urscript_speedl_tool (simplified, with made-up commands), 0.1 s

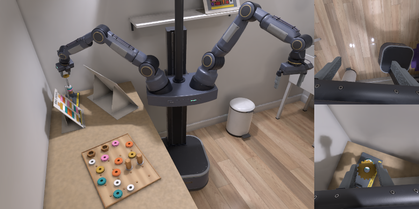R -704 709 1455, -34 87 36, 73 0 69, 42. L 644 609 1001, 0 100 0, -100 0 -8, 110. Base. Camera 1730, -3 57 82, 100 5 0

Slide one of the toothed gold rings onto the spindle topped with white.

right: speedl(in_tool([0.022, 0.002, 0.048, 0.00, 0.00, 0.00]), a=5)
right: rq_move(179)
left: speedl(in_tool([0.000, 0.000, 0.000, 0.00, 0.00, 0.00]), a=5)
left: rq_move(0)
set_base([0.000, 0.000, 0.00])
